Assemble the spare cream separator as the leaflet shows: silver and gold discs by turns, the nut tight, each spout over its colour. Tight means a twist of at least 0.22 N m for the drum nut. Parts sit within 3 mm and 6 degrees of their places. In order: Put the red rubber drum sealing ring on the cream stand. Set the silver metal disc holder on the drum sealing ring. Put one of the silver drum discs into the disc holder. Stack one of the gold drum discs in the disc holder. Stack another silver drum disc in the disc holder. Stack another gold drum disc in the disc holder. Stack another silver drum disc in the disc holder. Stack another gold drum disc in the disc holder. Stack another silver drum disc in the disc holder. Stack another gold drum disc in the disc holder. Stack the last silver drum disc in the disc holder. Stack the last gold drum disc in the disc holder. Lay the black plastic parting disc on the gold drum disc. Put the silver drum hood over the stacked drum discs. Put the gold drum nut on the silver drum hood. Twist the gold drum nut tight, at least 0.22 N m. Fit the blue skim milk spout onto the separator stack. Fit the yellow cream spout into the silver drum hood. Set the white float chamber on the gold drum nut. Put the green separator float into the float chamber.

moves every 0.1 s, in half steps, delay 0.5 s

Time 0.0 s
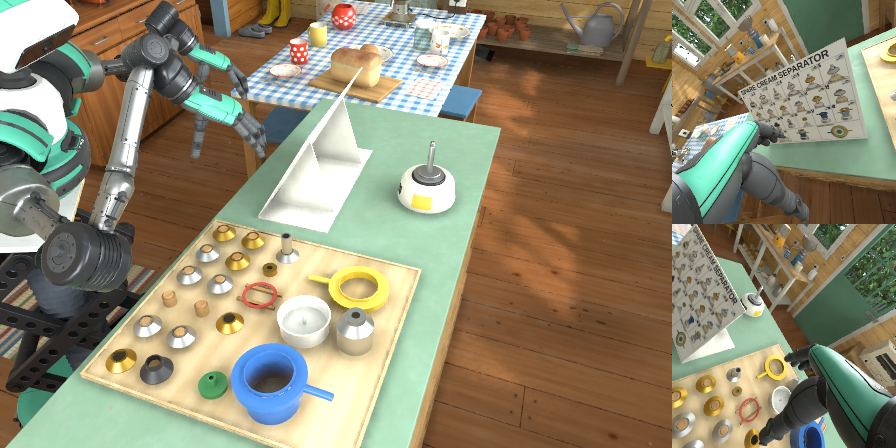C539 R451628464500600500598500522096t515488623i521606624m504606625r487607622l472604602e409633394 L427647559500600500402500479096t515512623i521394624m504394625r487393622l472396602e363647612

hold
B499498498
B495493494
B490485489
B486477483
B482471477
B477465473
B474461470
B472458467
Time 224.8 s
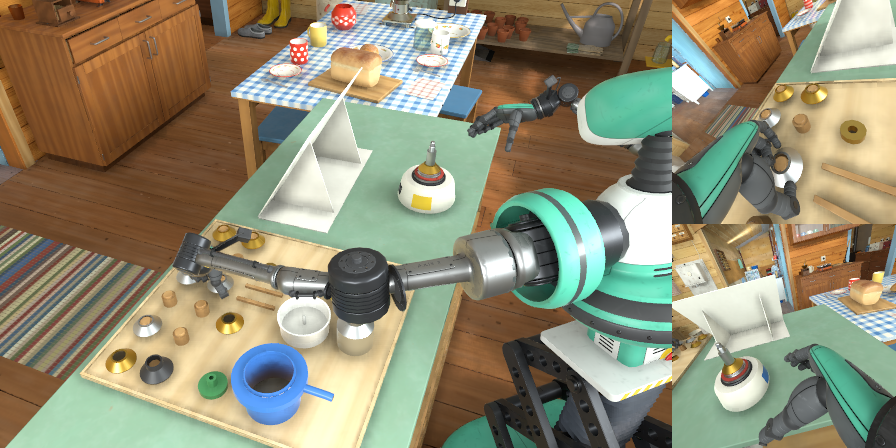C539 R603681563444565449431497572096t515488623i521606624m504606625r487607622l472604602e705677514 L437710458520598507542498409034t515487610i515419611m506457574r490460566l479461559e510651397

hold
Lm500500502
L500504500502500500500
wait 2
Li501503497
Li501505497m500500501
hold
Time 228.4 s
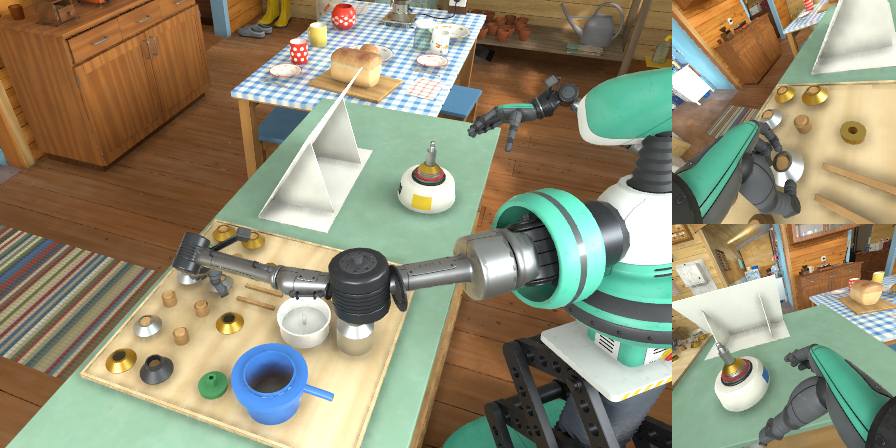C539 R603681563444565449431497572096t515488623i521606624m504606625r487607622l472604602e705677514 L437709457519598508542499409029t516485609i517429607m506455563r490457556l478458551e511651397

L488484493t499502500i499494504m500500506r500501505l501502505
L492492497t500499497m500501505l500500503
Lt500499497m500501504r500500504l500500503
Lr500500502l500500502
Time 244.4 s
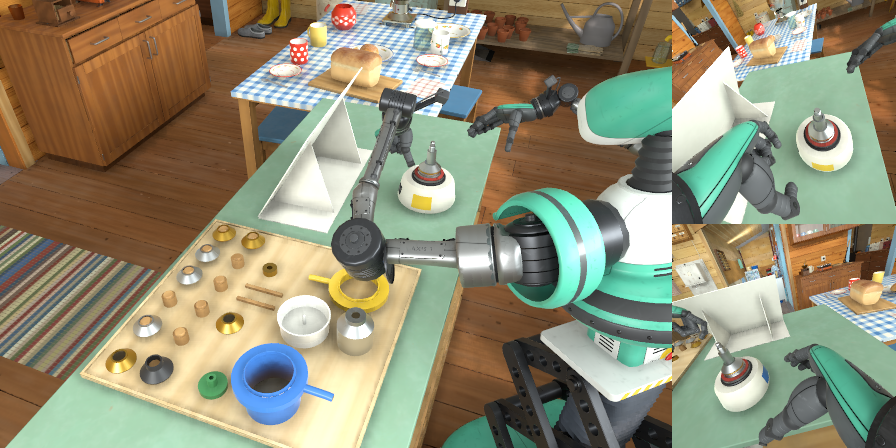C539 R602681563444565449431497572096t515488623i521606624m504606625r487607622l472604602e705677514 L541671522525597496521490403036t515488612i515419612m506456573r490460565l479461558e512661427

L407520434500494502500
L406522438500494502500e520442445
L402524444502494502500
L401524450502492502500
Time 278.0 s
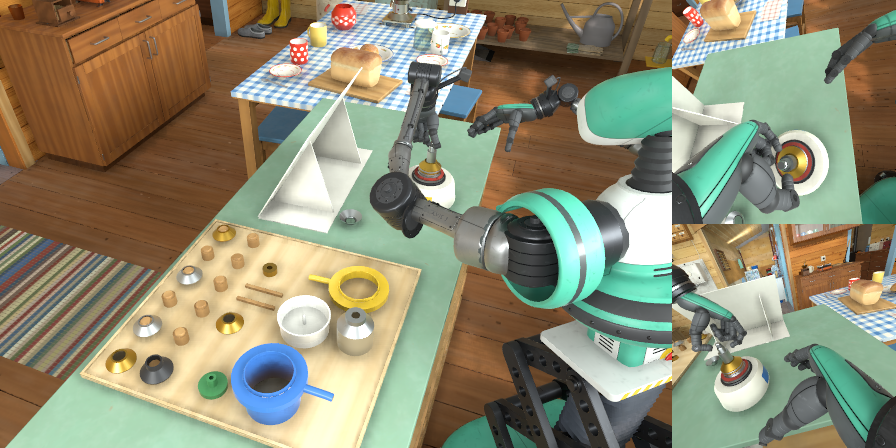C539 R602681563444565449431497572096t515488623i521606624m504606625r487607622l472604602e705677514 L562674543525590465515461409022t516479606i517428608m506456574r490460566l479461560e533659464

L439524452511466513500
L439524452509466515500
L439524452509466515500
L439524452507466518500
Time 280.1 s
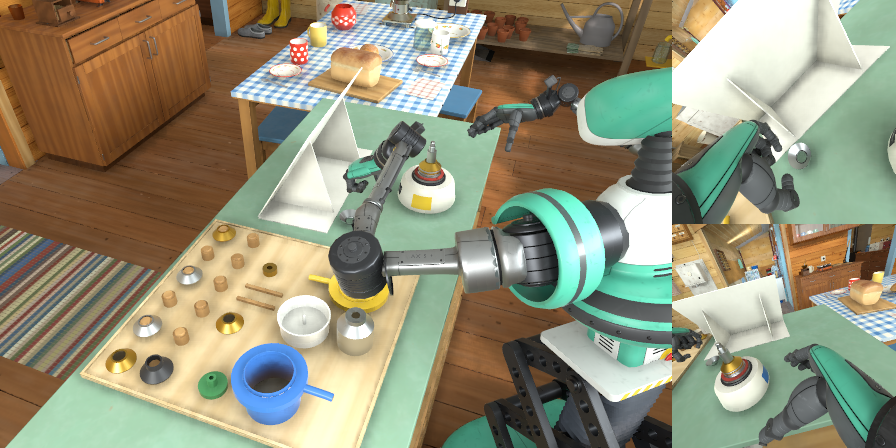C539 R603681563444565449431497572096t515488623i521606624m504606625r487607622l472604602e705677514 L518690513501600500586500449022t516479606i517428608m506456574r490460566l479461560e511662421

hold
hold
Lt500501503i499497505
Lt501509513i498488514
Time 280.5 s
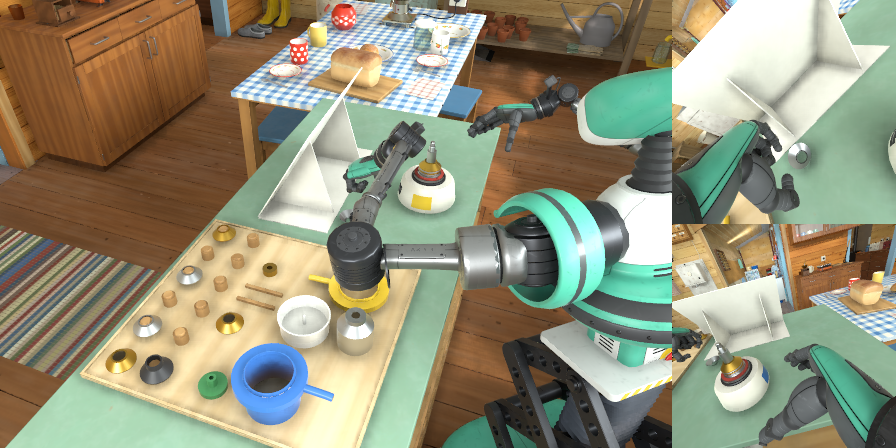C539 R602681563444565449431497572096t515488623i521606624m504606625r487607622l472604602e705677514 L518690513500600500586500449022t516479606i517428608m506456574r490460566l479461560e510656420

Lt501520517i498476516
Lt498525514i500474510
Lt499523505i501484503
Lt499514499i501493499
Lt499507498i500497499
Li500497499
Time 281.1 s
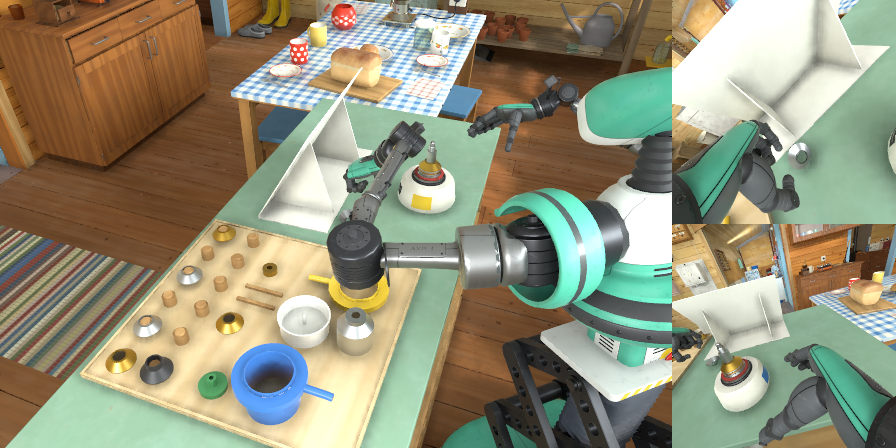C539 R603681563444565449431497572096t515488623i521606624m504606625r487607622l472604602e705677514 L518690513501600500586500449026t517481611i515423615m506456574r490460566l479461560e510656420

hold
Lt500501500
hold
hold
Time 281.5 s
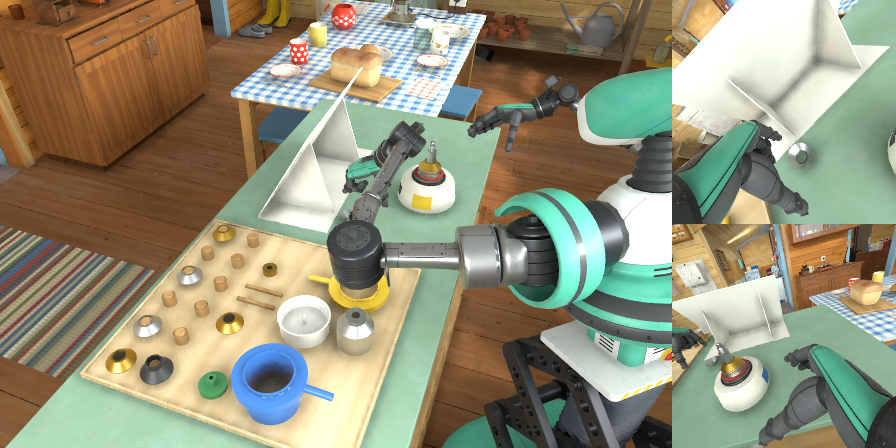C539 R603681563444565449431497572096t515488623i521606624m504606625r487607622l472604602e705677514 L518690513501600500586500449067t516509624i515397625m506456574r490460566l479461560e510656420

Lt500490502i500504502
Lt500488502i500510502
Lt500489501i500511502
Lt500489500i500512501
Lt500491500i500511500
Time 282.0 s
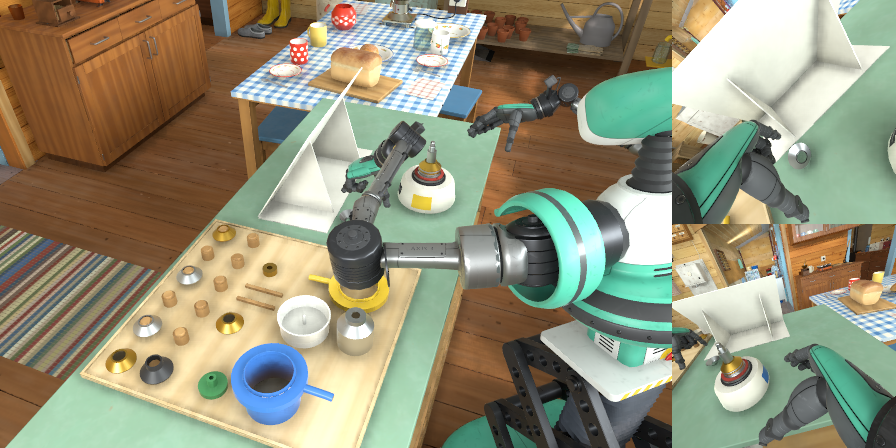C539 R603681563444565449431497572096t515488623i521606624m504606625r487607622l472604602e705677514 L518690513501600500586500449072t515513623i515394624m506456574r490460566l479461560e510656420

Lt500490500i500510500
Lt500489500i500509500
Lt500490500i500510500
Lt500491500i500510500
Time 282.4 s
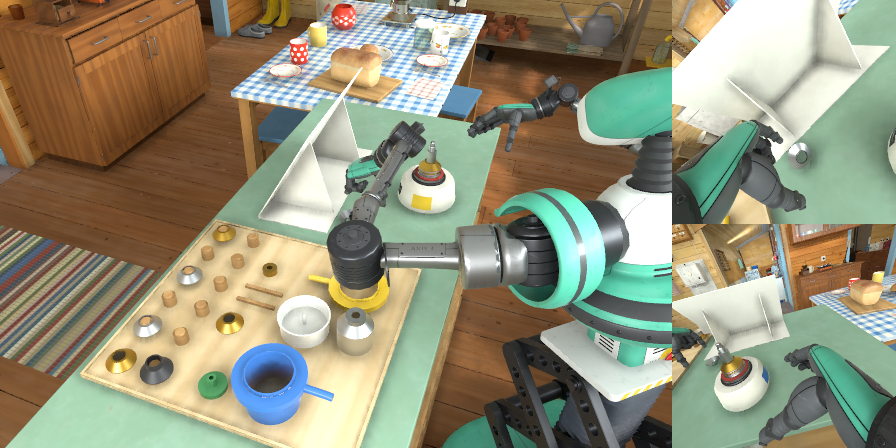C539 R603681563444565449431497572096t515488623i521606624m504606625r487607622l472604602e705677514 L518690513501600500586500449055t515500625i515405626m506456574r490460566l479461560e510656420

Lt500492500i500512500
Lt500491500i500514500
Lt500490499i500507499
Lt500498499i500505499
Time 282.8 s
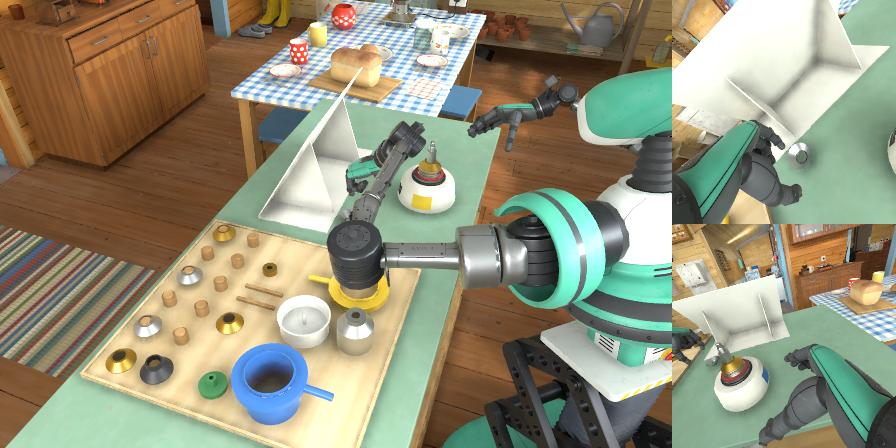C539 R603681563444565449431497572096t515488623i521606624m504606625r487607622l472604602e705677514 L518690513501600500586500449038t515489625i515416626m506456574r490460566l479461560e510656420

Lt501490498i502512497m500500499r500499499l500500499
Lt500498500i500502500m500500501r500499500l501500500
Lt500498501m500500501r500500501
Lt500499500i499500500m500500501r500500501
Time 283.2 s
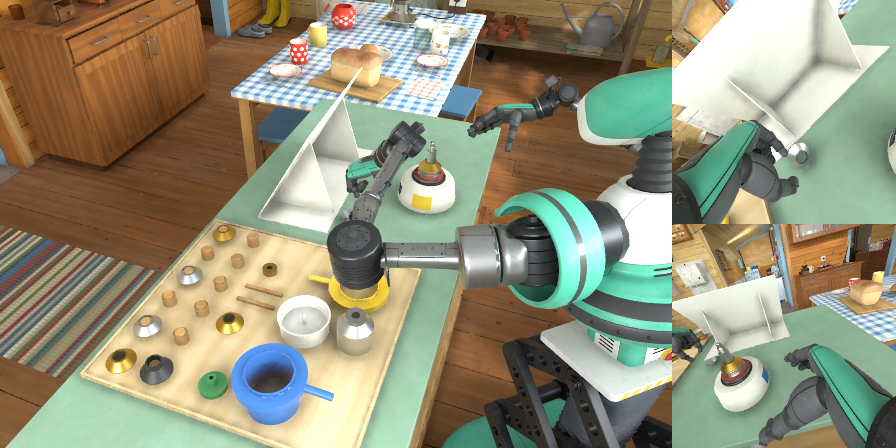C539 R603681563444565449431497572096t515488623i521606624m504606625r487607622l472604602e705677514 L518690513501600500586500449017t515477625i515433626m506456574r490460566l479461560e510656420

Lt501490497i502511497m500500497r500500498l500500498
Lt500499500i500498500m500500499r499500500l499500500
Lr500500501
L498504500i498492502r500500501l500500501
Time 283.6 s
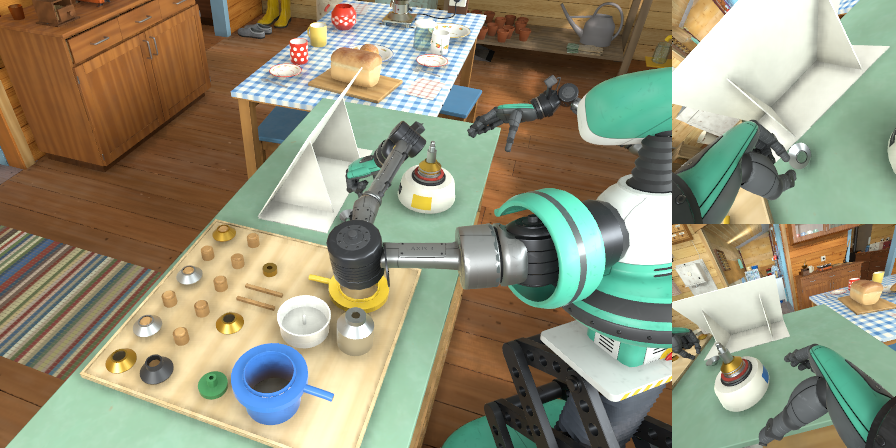C539 R603681563444565449431497572096t515488623i521606624m504606625r487607622l472604602e705677514 L518690513501600500586500449007t515470624i516440625m506456574r490459565l479461559e510656420

L494514500m500500501
L490522503
L490526505
L490528505
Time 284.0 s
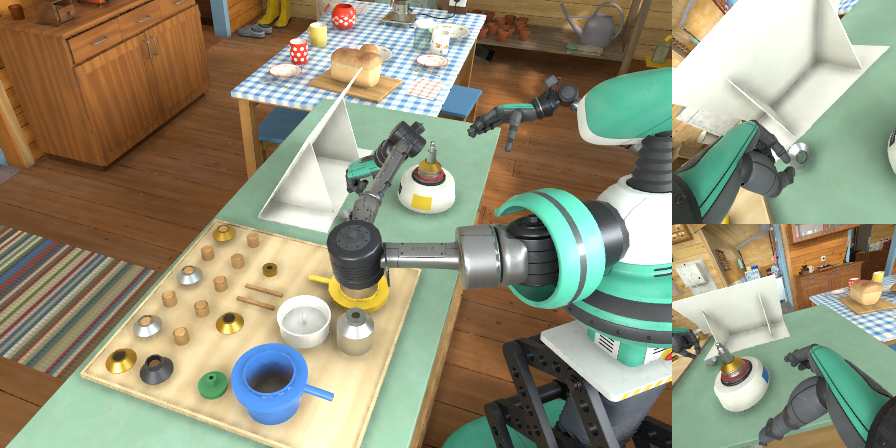C539 R603681563444565449431497572096t515488623i521606624m504606625r487607622l472604602e705677514 L518690513501600500586500449002t516466623i517442624m506456573r490460565l478461559e510656420

L490528505
L492528503
L494528502
L496530500
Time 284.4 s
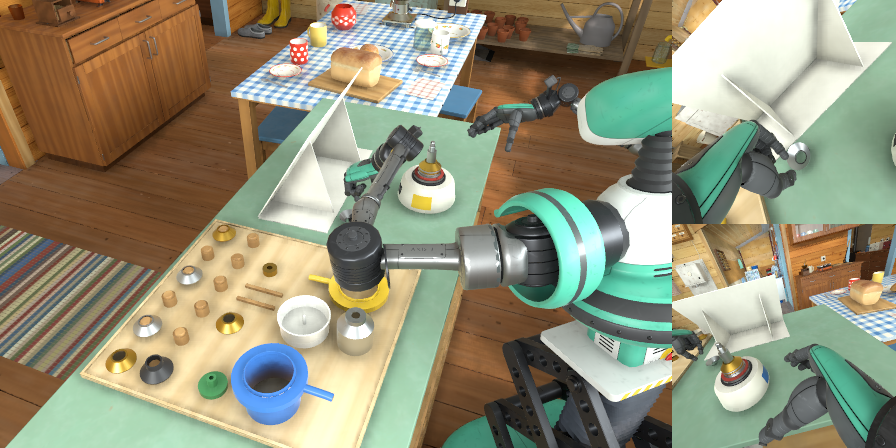C539 R603681563444565449431497572096t515488623i521606624m504606625r487607622l472604602e705677514 L517693513501600500586500449008t515469624i515437625m506456574r490460566l479461560e510656420

L498530500
L500528500
L502526500
L502522500
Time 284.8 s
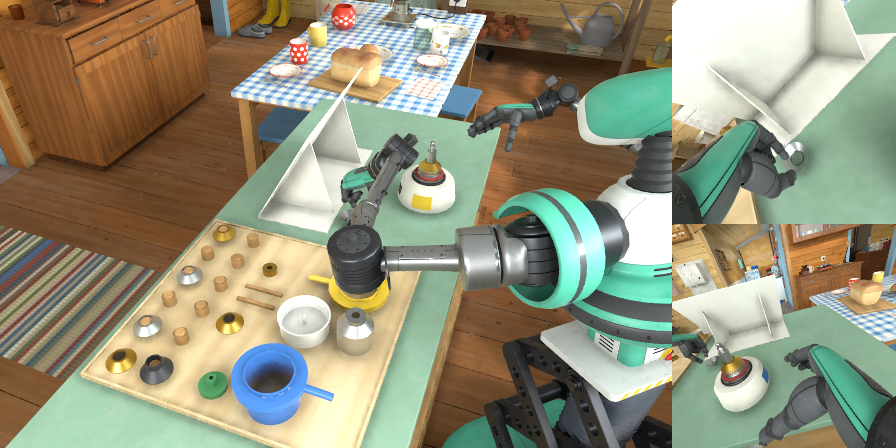C539 R603681563444565449431497572096t515488623i521606624m504606625r487607622l472604602e705677514 L515699514501600500586499449008t515469624i515436625m506456574r490460566l479461560e510658420

L500518500
L500514498
hold
hold
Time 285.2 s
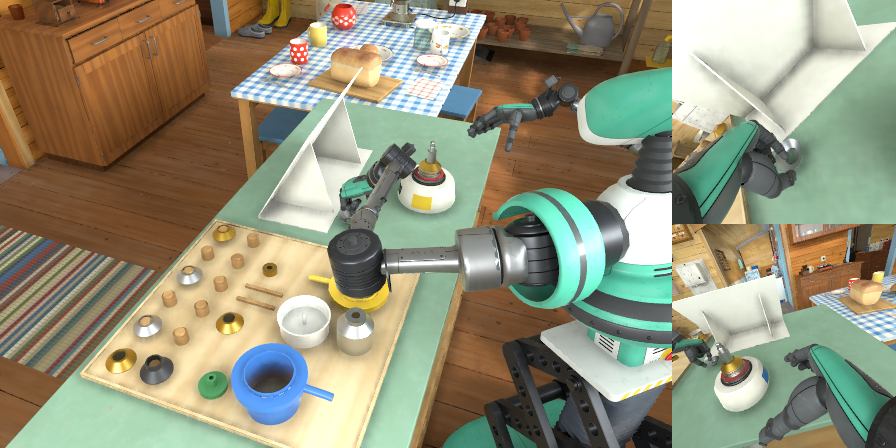C539 R603681563444565449431497572096t515488623i521606624m504606625r487607622l472604602e705677514 L515705515501600500586500449008t515469624i515436625m506456574r490460566l479461560e510659419

hold
Lt500495500i501504500
Li501505500
Lt500495500i501505500
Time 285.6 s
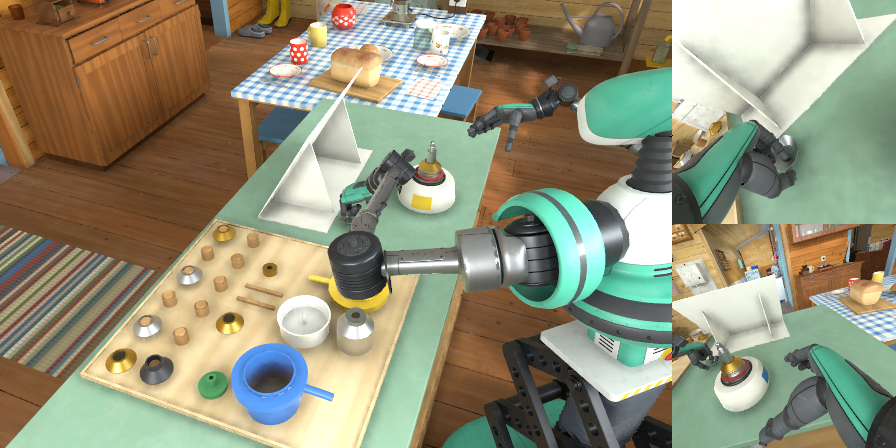C539 R603681563444565449431497572096t515488623i521606624m504606625r487607622l472604602e705677514 L515709515501600500586500449008t515469624i515436625m506456574r490460566l479461560e511661419

Lt500495500i500505500
Li500505500
Lt499496500i500505500
Lt500498499i501503499
Lt501491497i502509497m500500498r500500498l500500499
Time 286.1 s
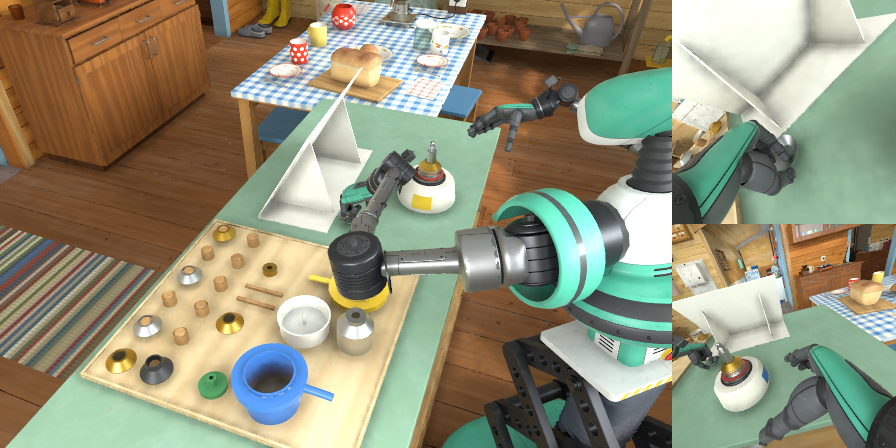C539 R603681563444565449431497572096t515488623i521606624m504606625r487607622l472604602e705677514 L515709515501600500586500449002t515465624i516440625m506456574r490460566l479461560e511661419

L500500500t502485494i503514494m500500497r500500497l501500497
Lt502483493i503516493m500500497r500500497
Lt501483493i502516493m500500497r500500497l501500497
Lt501483494m500500497r500500497
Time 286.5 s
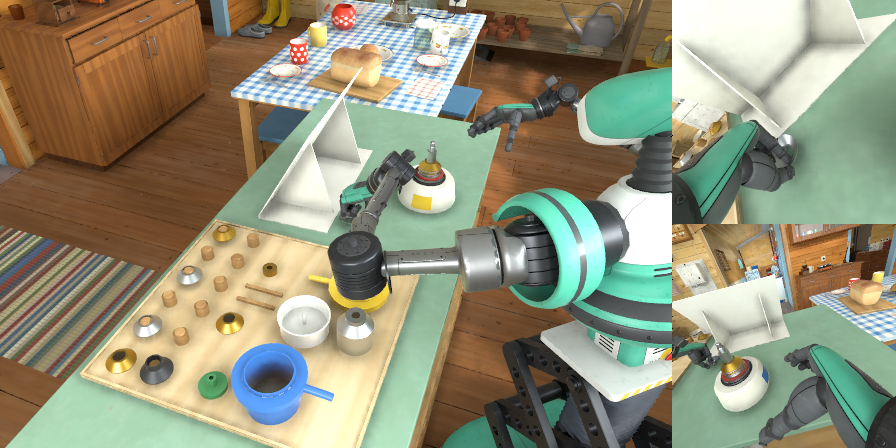C539 R603681563444565449431497572096t515488623i521606624m504606625r487607622l472604602e705677514 L515709515501600500586500449000t515463625i516444626m506456574r490460566l479461560e511661419

Lm500500497r500500497l500500498
Lt503483494m500500497r500500497l500500498
hold
Li503514494m500500497r500499497l500499498
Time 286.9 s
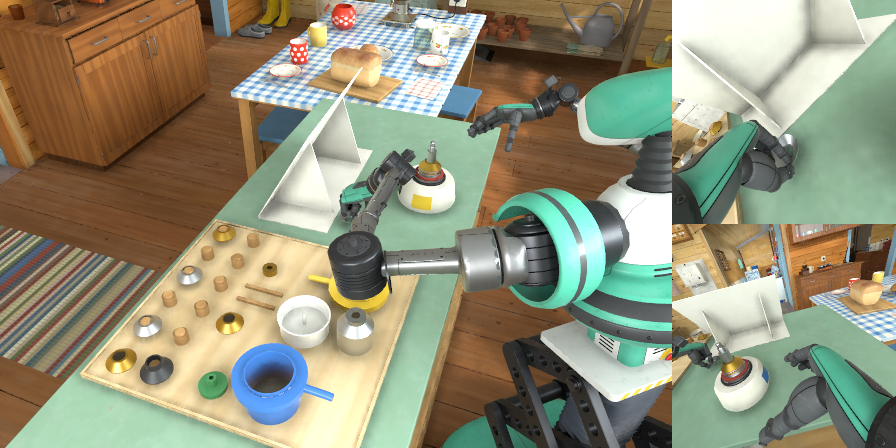C539 R603681563444565449431497572096t515488623i521606624m504606625r487607622l472604602e705677514 L515709515500600500586500449000t516461624i518446625m506456571r490460563l479461557e511661419

hold
L500500500m500500497l500499498
L502494500
L502486500m500499498r499499499l500499499
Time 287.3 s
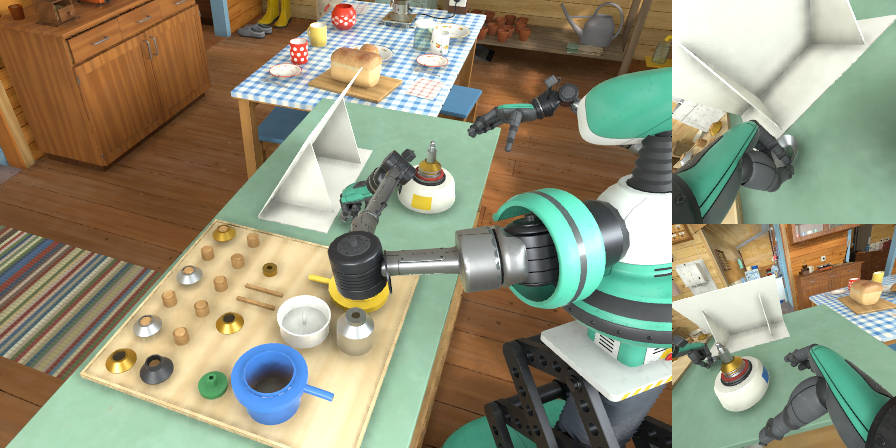C539 R603681563444565449431497572096t515488623i521606624m504606625r487607622l472604602e705677514 L515709515500600501586500449000t515461624i516446625m506456567r490460559l479460554e511661419

L502482498
L504480498
L508478495i501515494r500498499e498488502
L512474493
L513472491
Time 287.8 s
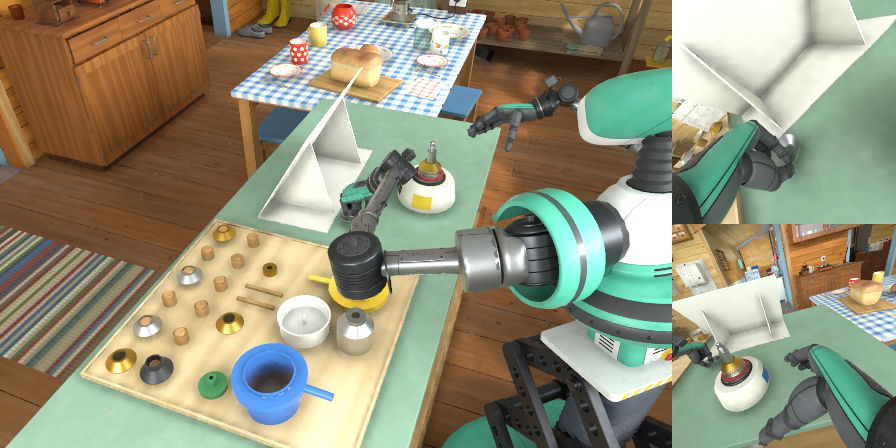C539 R602681563444565449431497572096t515488623i521606624m504606625r487607622l472604602e705677514 L515708515500600500586500449000t516460624i518446625m506456564r490459557l478459552e511660419

L513472491t503488495i501515493
L512474493
L510480495
L506490498
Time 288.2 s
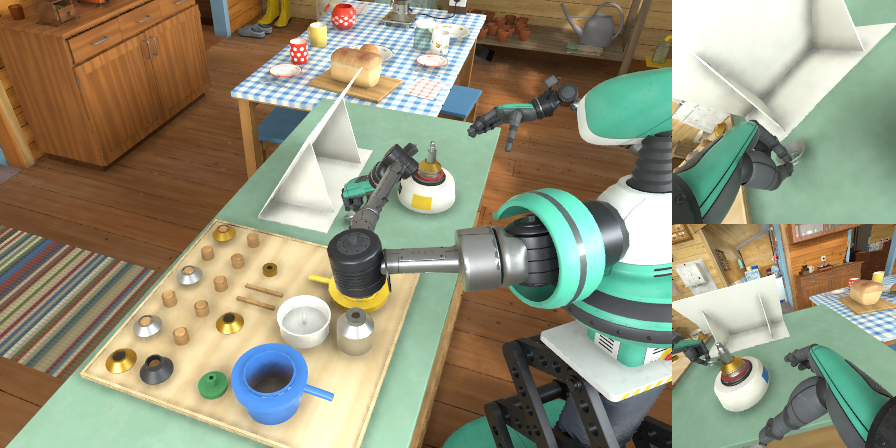C539 R602681563444565449431497572096t515488623i521606624m504606625r487607622l472604602e705677514 L516704514500600500586500449000t516457623i518447625m506455563r490457556l478458551e510659419

hold
hold
L502498500498498498500
L502494498498494496500
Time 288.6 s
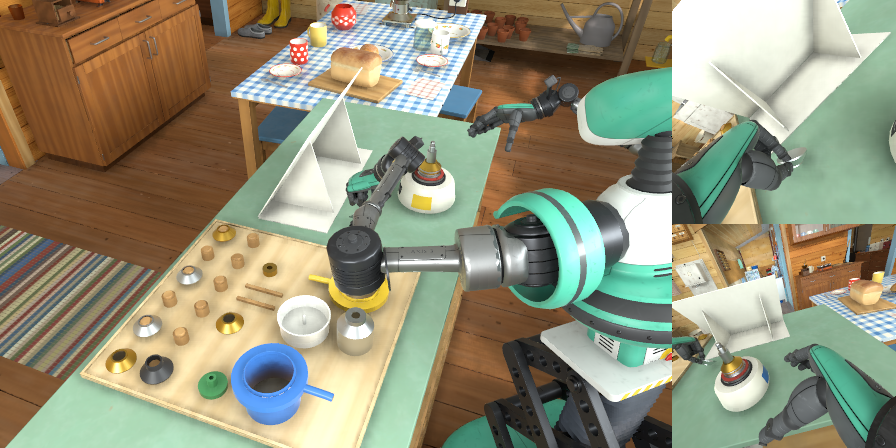C539 R603681563444565449431497572096t515488623i521606624m504606625r487607622l472604602e705677514 L519699512500600501586500449000t516457623i518447625m506455563r490457556l478458551e510657418

L504490498495488490500
L506488498493484484500
L508484497491480479500
L510484495488476475500
L512484495490474473500
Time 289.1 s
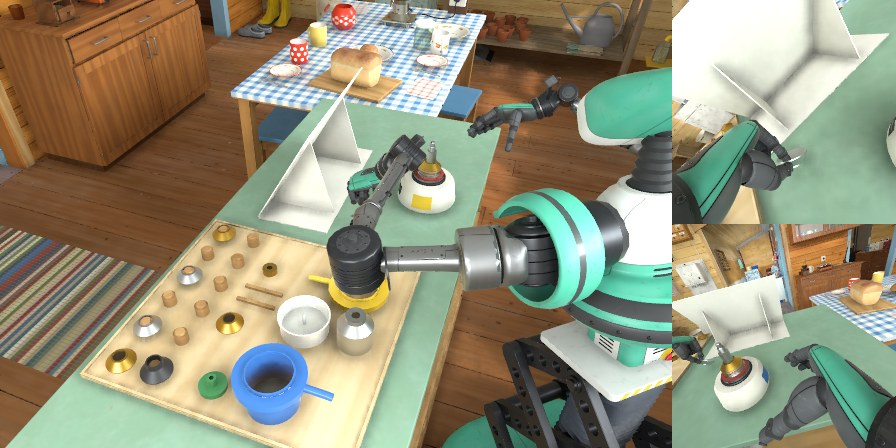C539 R603681563444565449431497572096t515488623i521606624m504606625r487607622l472604602e705677514 L519698512501600500586499449000t516457623i518447625m506455563r490457556l478458551e510657419

L512484495492472472500t504489495
L510486493492472472500
L510488493492474470500
L510490493494474470500
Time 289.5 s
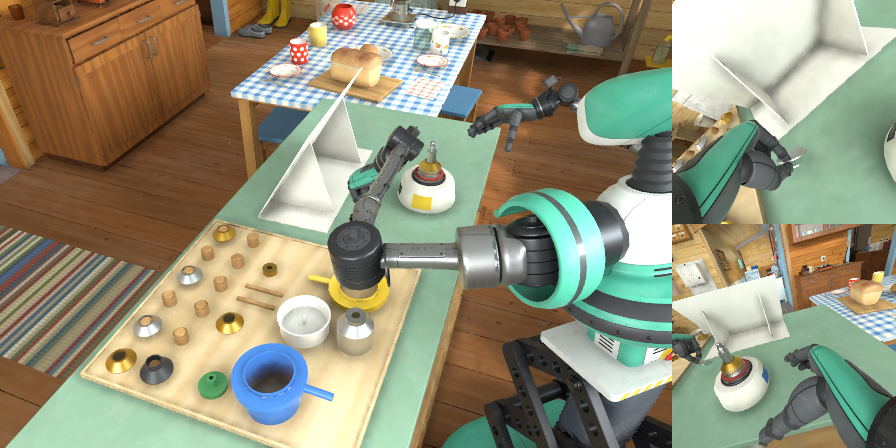C539 R603681563444565449431497572096t515488623i521606624m504606625r487607622l472604602e705677514 L521696511511599496590488459000t516457623i518447625m506455563r490457556l478458551e510657422

L512492493496474472500
L511494491498474472500
L511496491500474472500e497496486
L511498491500474470500
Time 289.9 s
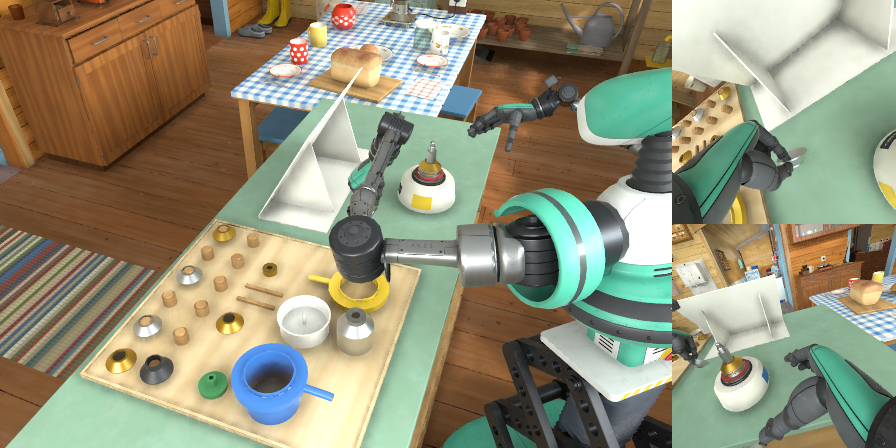C539 R603681563444565449431497572096t515488623i521606624m504606625r487607622l472604602e705677514 L524692510532595494592468478000t516457623i518447625m506455563r490457556l478458551e511658426

L511500491502474470500
L511504489504474472500
L511506489506472472500
L511506489506472472500
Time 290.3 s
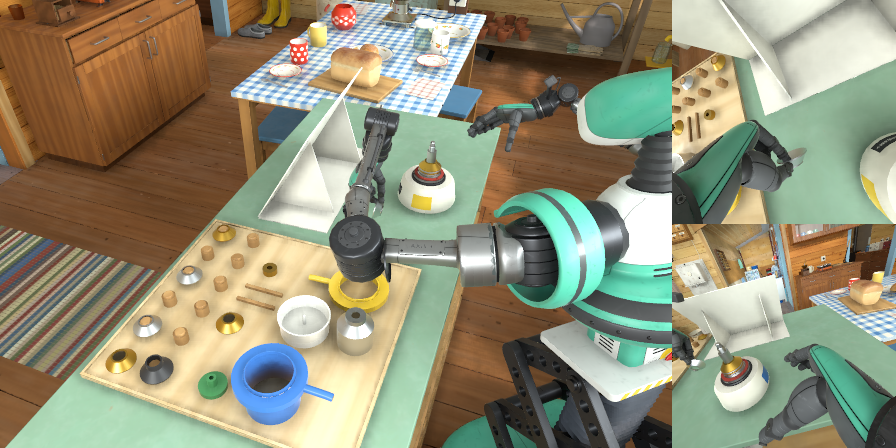C539 R603681563444565449431497572096t515488623i521606624m504606625r487607622l472604602e705677514 L527690509551586499586449496000t516458623i518447625m506455563r490457556l478458551e511658427

L511508489506474472500
L513510491508474473500
L513514491510474473500t505488496
L513514489512474473500
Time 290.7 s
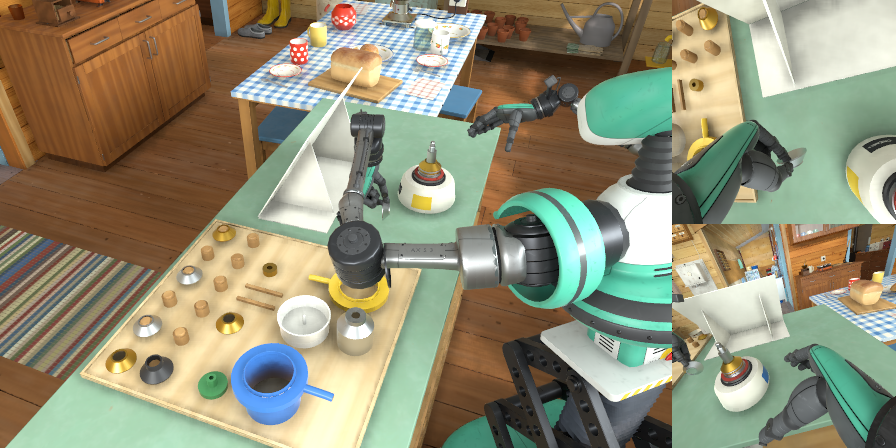C539 R603681563444565449431497572096t515488623i521606624m504606625r487607622l472604602e705677514 L530690508567573511573432510000t516458623i518447625m506455563r490457556l478458551e510658422

L515516487512474473500
L515518487514474475500
L515518489514476475500
L513518489515476477500
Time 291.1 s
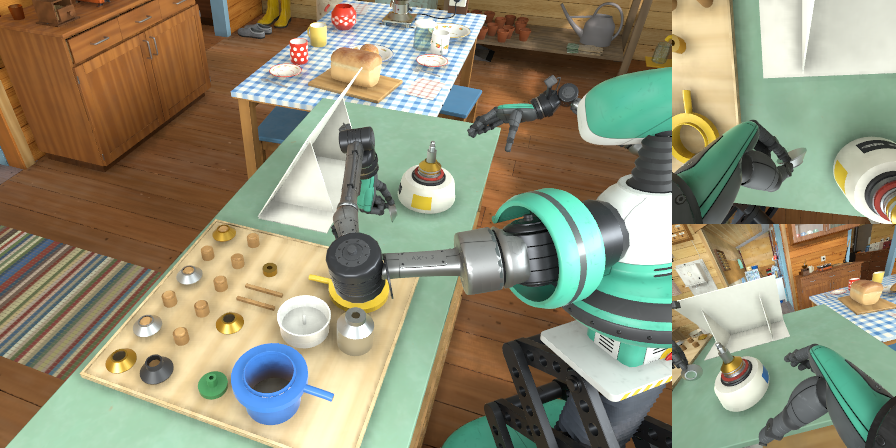C539 R603681563444565449431497572096t515488623i521606624m504606625r487607622l472604602e705677514 L533692506576558528555419519000t516458623i518447625m506455563r490457556l478458551e510658413

L513518491515476479500
L511518491513482485500
L508518493509488491500
L502518496504494496500
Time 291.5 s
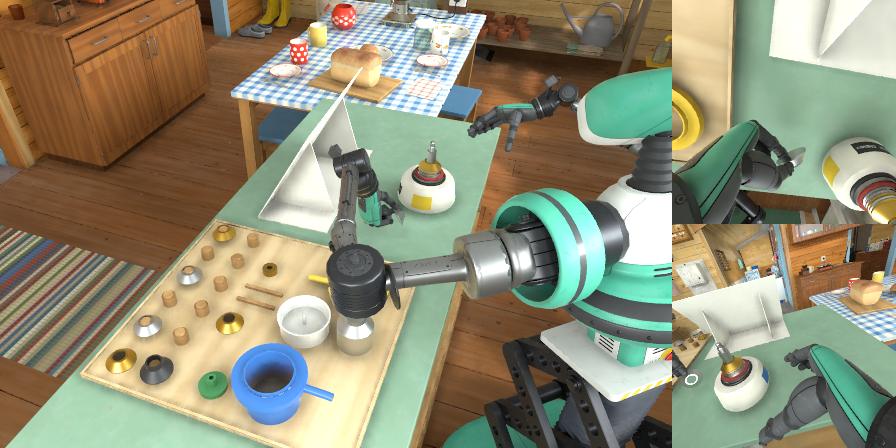C539 R602681563444565449431497572096t515488623i521606624m504606625r487607622l472604602e705677514 L536694505579540547535408520000t517458623i518447625m506455563r490457556l478458551e510654402

L500516500
L500510500
hold
hold
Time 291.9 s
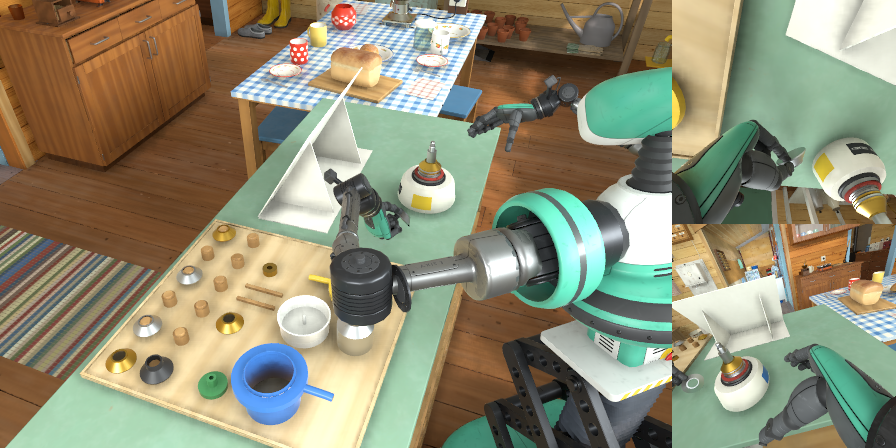C539 R603681563444565449431497572096t515488623i521606624m504606625r487607622l472604602e705677514 L539697504575523562518403515000t517458623i518447625m506455563r490457556l478458551e511647393

hold
L500502498
L498506498
L496508498
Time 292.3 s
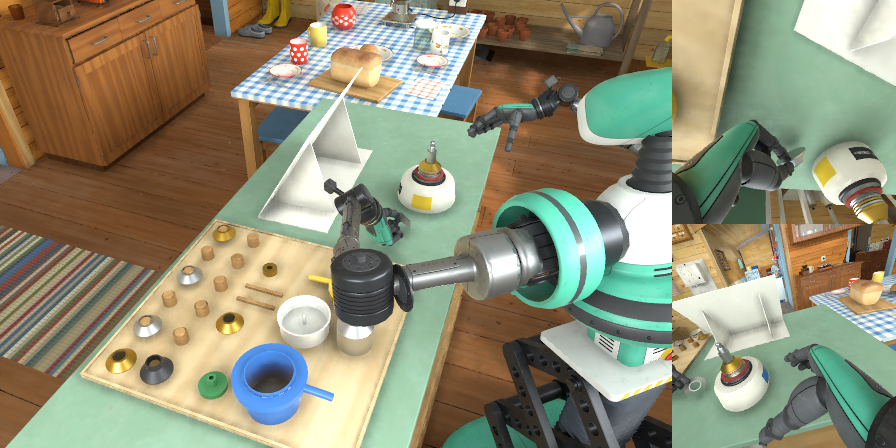C539 R602681563444565449431497572096t515488623i521606624m504606625r487607622l472604602e705677514 L539700504573521565516402514000t517458623i518447625m506455563r490457556l478458551e511647393

L496508498
hold
hold
hold
Lt502494498i501508497
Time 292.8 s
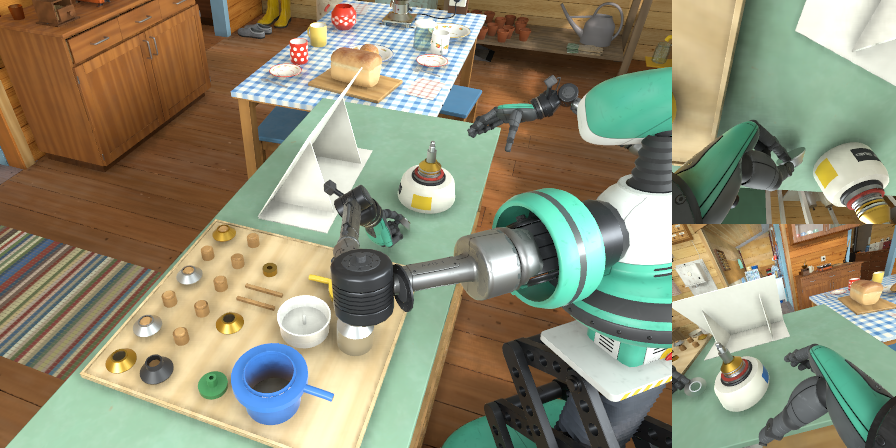C539 R603681563444565449431497572096t515488623i521606624m504606625r487607622l472604602e705677514 L539701504573521565516402514000t517458623i518447625m506455563r490457556l478458551e511647392

Lt500501500i500501500
L500496498i500499500
L496494496t500501500i500498500
L491494493t501502500
L485496489t501503500i500498500
L483500487t500510500i499491500m500502503r500502504l500501501
